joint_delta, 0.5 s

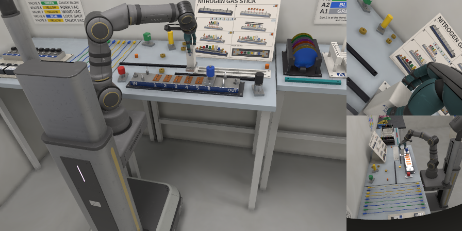R joints 39 1 -15 97 34 62 -65, 372 -274 1010, 0 0 -100, 100 -1 0, 35, tips 13 15 105, 18 62 106, 3 62 105. Torso joints 428. Base. Camera -701 -547 1509, 74 27 -62, 27 -96 -9

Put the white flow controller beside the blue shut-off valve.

R567530438496543556364485t502522495i499486497m500492498 B500500500
